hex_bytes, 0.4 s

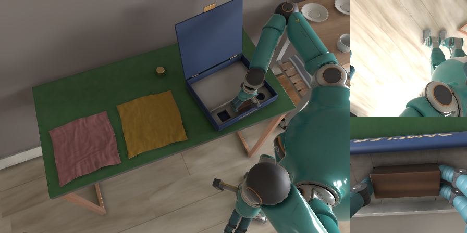R 295 1112 613, -1 100 2, -88 0 -48, 69, tips 0 -46 145, 12 40 147, -12 40 147. L 148 695 100, 0 100 0, 37 0 93, 126, tips 0 75 145, 12 -74 147, -12 -74 147. Base. Camera 1151, -2 90 45, 100 2 0

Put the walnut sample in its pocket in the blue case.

80180581680E7FE7FC91F800800800800800800800800800800800800800800800000800800800800800800800800800800800800
